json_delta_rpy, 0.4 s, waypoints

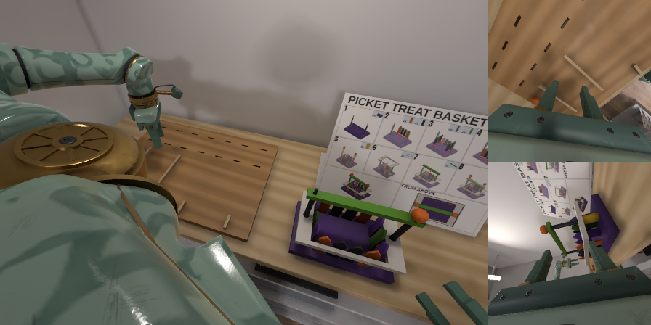R 447 -73 930, 32 95 0, -1 0 -100, 70. L 198 620 950, -1 -1 -100, -44 -90 2, 42. Base. Head 54 47. Camera 114 65 1371, 40 55 -73, 81 -59 0

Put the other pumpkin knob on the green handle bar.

{"right": {"position": {"x": 0.2, "y": 0.0, "z": 0.1}}, "left": {"position": {"x": -69.2, "y": 133.5, "z": -55.7}, "rotation": {"roll": 0.3, "pitch": 0.1, "yaw": 1.4}}, "base": {"forward": 0.0, "left": 0.1, "turn_left": 0.0}}
